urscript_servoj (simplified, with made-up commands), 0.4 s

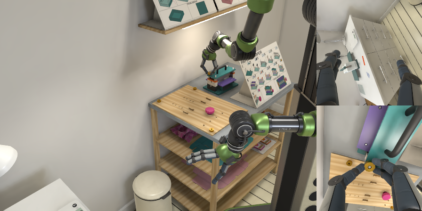R joints 87 18 69 33 -69 116, 156 -743 133, -5 4 -100, -87 49 6, 15, tips 0 -17 144, 12 14 146, -12 14 146. L joints -5 -26 121 0 -85 0, 417 190 198, 76 -7 -65, -64 6 -76, 126, tips 0 75 145, 12 -74 147, -12 -74 147. Torso joints 838. Base. Camera 621 999 996, -6 -85 -52, -99 10 -6
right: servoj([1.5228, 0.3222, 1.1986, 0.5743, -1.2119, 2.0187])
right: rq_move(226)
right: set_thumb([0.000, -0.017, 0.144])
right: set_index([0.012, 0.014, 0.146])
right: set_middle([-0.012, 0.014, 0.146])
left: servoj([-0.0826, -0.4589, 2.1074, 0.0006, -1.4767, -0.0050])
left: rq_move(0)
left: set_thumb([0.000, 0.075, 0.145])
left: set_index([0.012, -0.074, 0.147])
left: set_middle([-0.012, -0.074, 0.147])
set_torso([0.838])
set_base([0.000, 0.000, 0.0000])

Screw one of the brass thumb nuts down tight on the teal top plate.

right: servoj([1.4481, 0.2345, 1.3235, 0.1315, -0.9079, 2.9213])
right: rq_move(255)
right: set_thumb([0.000, -0.004, 0.139])
right: set_index([0.012, 0.004, 0.142])
right: set_middle([-0.012, 0.004, 0.142])
left: servoj([-0.0811, -0.4593, 2.1073, 0.0014, -1.4759, -0.0068])
